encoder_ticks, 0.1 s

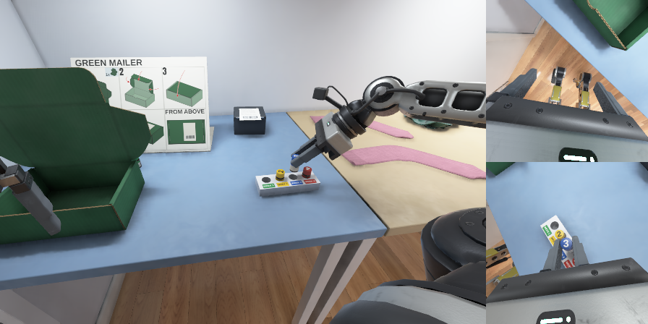R joints 61 112 -64 119 -55 51 -42, 359 -395 80, 49 42 -76, 65 -76 0, 21. L joints 155 13 -146 107 153 -61 42, 387 113 142, 0 0 -100, 0 -100 0, 110. Torso joints 301. Base. Head -36 35. Camera 111 -52 351, 66 -48 -57, -59 -81 0
2742,3326,1317,3400,1418,2629,1565,21,3817,2200,384,3267,3784,1351,2523,110,301,0,0,2048,1639,2446

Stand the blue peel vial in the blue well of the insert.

2735,3327,1297,3408,1413,2606,1555,13,3817,2200,384,3267,3784,1351,2523,110,301,0,0,2048,1640,2446
